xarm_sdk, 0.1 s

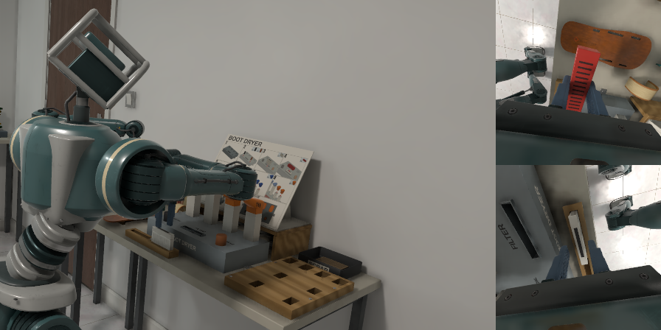R 365 42 97, -1 -1 -100, -100 7 1, 34. L 419 301 156, -1 0 -100, 100 -7 -1, 27. Base. Camera -580 -1017 538, 77 61 -16, 63 -77 11
right.set_servo_cartesian([364.9, 42.4, 97.0, 179.6, -0.5, -94.1])
right.set_gripper_position(261)
left.set_servo_cartesian([419.2, 301.4, 156.4, -179.5, 0.2, 86.0])
left.set_gripper_position(212)
base.move(0.0, 0.0, 0.0)

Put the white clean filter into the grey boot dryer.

right.set_servo_cartesian([363.9, 40.6, 89.9, 179.6, -0.4, -94.1])
left.set_servo_cartesian([419.0, 301.1, 156.8, -179.5, 0.2, 86.0])
left.set_gripper_position(0)
base.move(0.0, 0.2, 0.0)
